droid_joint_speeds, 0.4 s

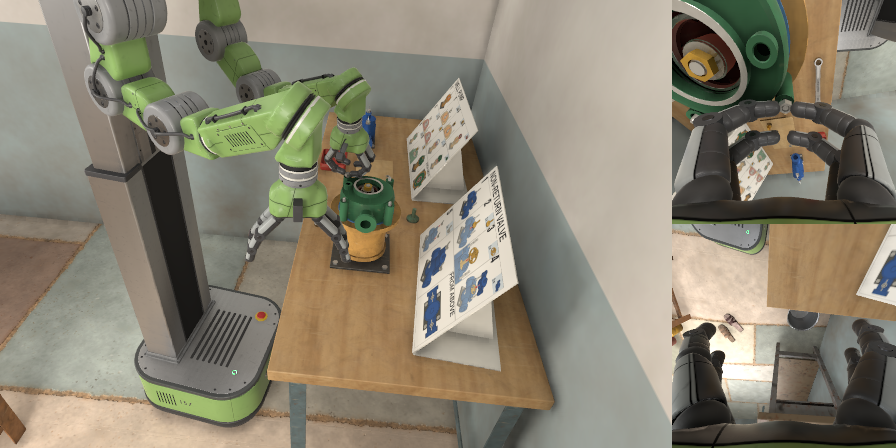R joints 24 -22 91 47 111 158 72, 445 -360 307, 0 -1 -100, 96 28 0, 126, tips 18 -82 142, 18 82 142, -18 82 142, -18 -82 142. L joints -27 -8 50 72 89 165 119, 452 77 215, 2 25 -97, -100 9 0, 10, tips 18 14 131, 18 -12 130, -18 -12 130, -18 12 130. Torso joints 831. Base. Camera 619 -923 836, -15 77 -62, 97 23 5

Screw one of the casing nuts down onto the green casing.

[0.00, -0.01, 0.01, 0.00, 0.00, 0.00, 0.00, 0.00, 0.000, 0.000, 0.000, 0.000, 0.000, 0.000, 0.000, 0.000, 0.000, 0.000, 0.000, 0.000, 0.00, -0.13, -0.25, 0.54, 0.76, -0.84, -1.05, 1.00, 0.000, -0.008, -0.002, 0.000, 0.009, -0.003, 0.000, 0.009, -0.004, 0.000, -0.010, -0.004, 0.000, 0.000, 0.000, 0.000]
